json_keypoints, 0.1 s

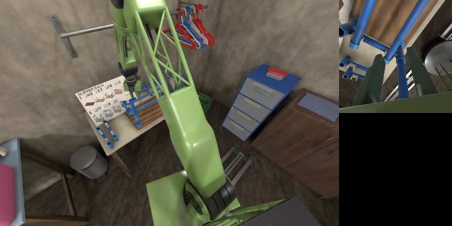R 757 171 255, 0 0 -100, -40 -91 0, 38. Base. Camera 14 169 890, 62 -22 -75, -33 -95 0
{"arm": {"points": [756.9, 171.5, 375.4, 769.1, 197.8, 255.3, 745.5, 144.4, 255.5]}, "base": [0.0, 0.0, 0.000]}

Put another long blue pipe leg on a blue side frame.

{"arm": {"points": [800.8, 140.9, 368.3, 814.6, 166.7, 248.3, 791.0, 113.2, 248.3]}, "base": [0.0, 0.2, 0.000]}
